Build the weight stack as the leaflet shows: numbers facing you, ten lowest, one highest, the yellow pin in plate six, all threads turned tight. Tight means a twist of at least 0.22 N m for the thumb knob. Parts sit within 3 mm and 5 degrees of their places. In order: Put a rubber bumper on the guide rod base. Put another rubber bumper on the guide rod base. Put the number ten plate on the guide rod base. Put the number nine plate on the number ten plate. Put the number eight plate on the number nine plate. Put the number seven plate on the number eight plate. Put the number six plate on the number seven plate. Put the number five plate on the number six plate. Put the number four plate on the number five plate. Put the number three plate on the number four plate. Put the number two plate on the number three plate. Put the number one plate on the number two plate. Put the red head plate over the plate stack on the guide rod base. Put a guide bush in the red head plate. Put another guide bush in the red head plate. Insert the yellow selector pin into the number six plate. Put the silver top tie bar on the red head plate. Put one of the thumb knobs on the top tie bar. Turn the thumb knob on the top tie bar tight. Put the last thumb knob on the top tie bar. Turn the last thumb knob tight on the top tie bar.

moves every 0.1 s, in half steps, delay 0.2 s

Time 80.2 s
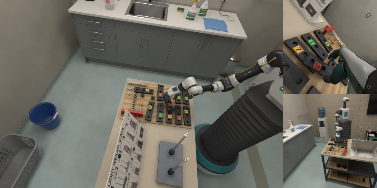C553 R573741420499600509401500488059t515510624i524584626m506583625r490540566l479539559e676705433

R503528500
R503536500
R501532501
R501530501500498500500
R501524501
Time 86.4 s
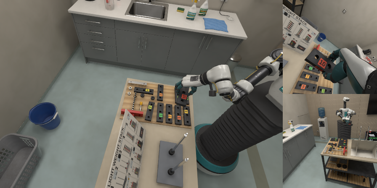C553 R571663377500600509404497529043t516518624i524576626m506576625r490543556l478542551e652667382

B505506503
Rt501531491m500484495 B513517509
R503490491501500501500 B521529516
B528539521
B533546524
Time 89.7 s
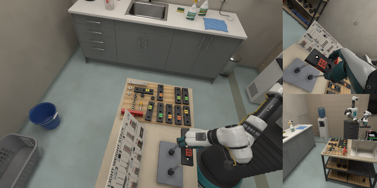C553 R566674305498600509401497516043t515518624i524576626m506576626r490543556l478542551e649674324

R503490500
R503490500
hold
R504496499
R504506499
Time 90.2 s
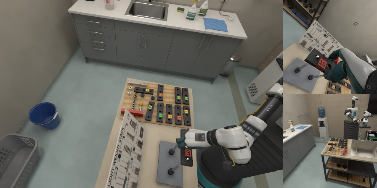C553 R566675305498600509401497516043t515518624i524576626m506576626r490543556l478542551e649674324

R506524500
R504540499
R504560499
R503576500
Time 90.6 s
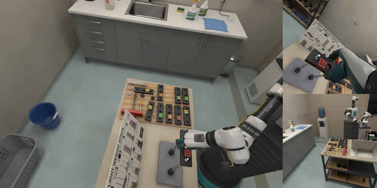C553 R566678305498600509401497516043t515518624i524576626m506576626r490543556l478542551e650676324

R503588500
R504594499
R504596499
R504596499
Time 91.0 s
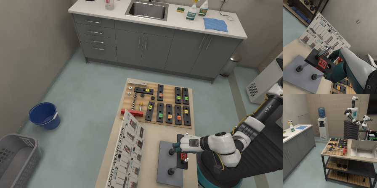C553 R565695305498600509401497516043t515518624i524576626m506576626r490543556l478542551e655684328

R503596500t503530491m499483494
R504594499
R503588500
R503578500
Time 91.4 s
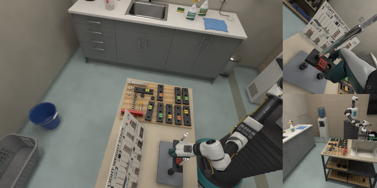C553 R566717305498600509401497516043t515518624i524576626m506576626r490543556l478542551e660691332

R503564500
R504552499
R504540499
R503528500
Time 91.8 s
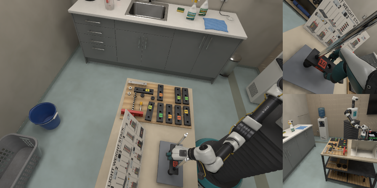C553 R566735305498600509401497516043t515518624i524576626m506576625r490543556l478542551e662694335

R503518500
R504512499
R504504499
R503496500
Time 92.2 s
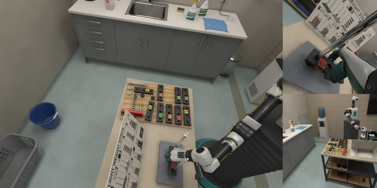C553 R566744305498600509401497516043t515518624i524576626m506576625r490543556l478542551e662695336

hold
hold
R503498500t501516497i499492499m500491498
Rt500499500i500499500m500499500
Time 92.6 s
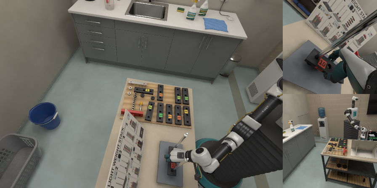C553 R566746305498600509401496516043t515518624i524576626m506576625r490543556l478542551e662695336

Rt500498500i500502500m500502500
Rt500497500i500504500m500504500
Rt500491500i500510500m500510500r500499502l500499501
Ri500508500m500508500r500500504l501498505
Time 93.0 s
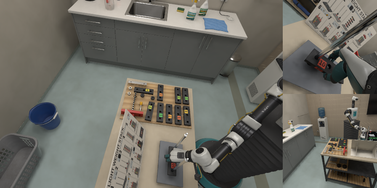C553 R566746305498600509401496516047t515515624i524577626m506577626r490543556l478542551e662695336

Rt500495500i500504500m500503500r500499504l500499504
Rt501500500i500499500l500499503
R504486499t500501500r500497504l500499504
R504468496t500501500r500498504l501499504
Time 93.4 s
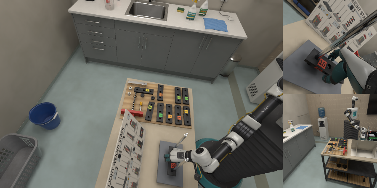C553 R566746305498600509401497516063t515508624i524586626m506586626r490542560l478540554e662695336

R511452491500500497500t500504500i500497499m501497499r500499505l501500504
R525448486500502489500i500500499m500498499
R544456484497506477500t500513499i499496499m500494499r500501500l500501499
R556470482497508469500t500504500i500497500m500498500r500500501l501500500
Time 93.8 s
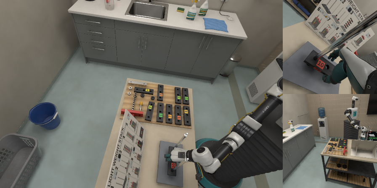C553 R566741305499600509401497516059t515509624i524584626m506584625r490540565l479539559e662695335

R565486491494506463500t500510499i499492500m500494500r500500498l500500498
R571494502494506460500t500495501i500500501m500501501r500500501l500500501
R568500533495506465500l500500501
R563504567495504476500m500503500
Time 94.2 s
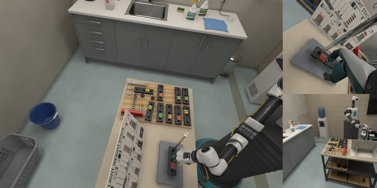C553 R577735301518598506403517520046t515518624i524579625m506579625r490540566l479539559e663693331

R551508594t500497500
R535508610497500500500
R521506616499498507500
R511506617499498510500
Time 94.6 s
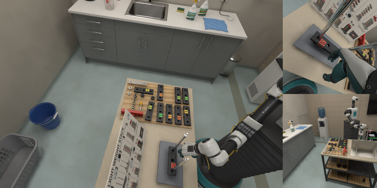C553 R590736313534594501408533521052t515513625i523580626m506581625r490540566l479539560e667700339

R506504614502496513500
R503504615502496516500
R503504615503496517500
R500504615503496517500
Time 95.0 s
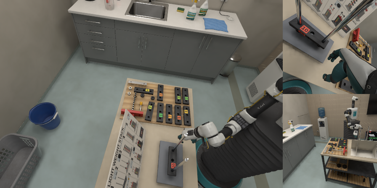C553 R592738336528596501406527520053t515512625i523581626m506581625r490540566l479539560e673709358

R500504615503496517500
R500504612503496517500
R500506612506494517500
R500508612506494517500
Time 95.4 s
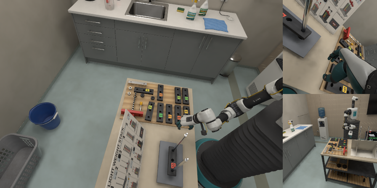C553 R592739360516599503403515517053t515512625i523581626m506581625r490540566l479539560e678711386

R500512600506494514500
R501516585503496511500
R499518561502498507500
R499520541501498504500
